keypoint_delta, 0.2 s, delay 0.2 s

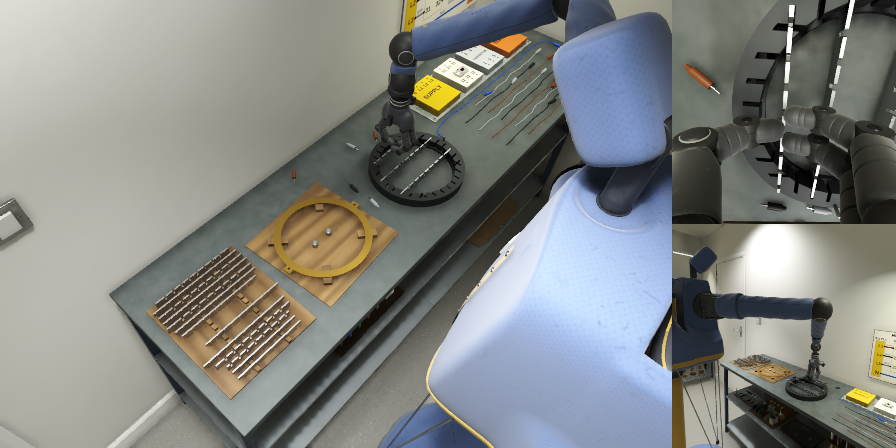R 187 1183 1240, 0 100 1, 74 0 -67, 0, tips 0 -11 159, 15 9 160, -15 9 160. Camera 1233, 0 79 62, 100 0 0

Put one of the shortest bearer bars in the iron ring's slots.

R500516502500500497500500496t500507496i500495497m500495498
